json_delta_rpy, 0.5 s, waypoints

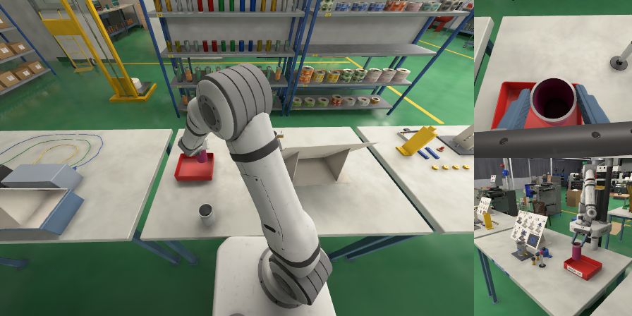R 582 344 1042, 71 10 -70, 14 -99 0, 58. Base. Head 0 49. Camera 2 150 1604, 66 0 -75, 0 -100 0

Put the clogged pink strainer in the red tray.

{"arm": {"position": {"x": -0.5, "y": -0.8, "z": -48.8}, "rotation": {"roll": 0.0, "pitch": -0.1, "yaw": 0.0}, "grip": 0.44}, "base": {"forward": -0.1, "left": 0.0, "turn_left": 0.0}}
